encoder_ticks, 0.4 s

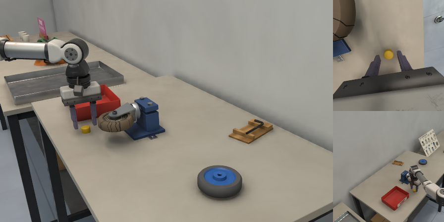R joints -27 86 92 77 93 87 61, 832 -126 31, -1 -1 -100, -93 36 0, 47. Torso joints 671. Base. Camera 315 -1000 473, 65 65 -39, 69 -72 -4
1745,3027,3097,2921,3104,3037,2740,47,671,0,0,2048

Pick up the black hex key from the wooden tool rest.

1741,3089,3052,2928,3055,3093,2468,40,671,0,0,2048
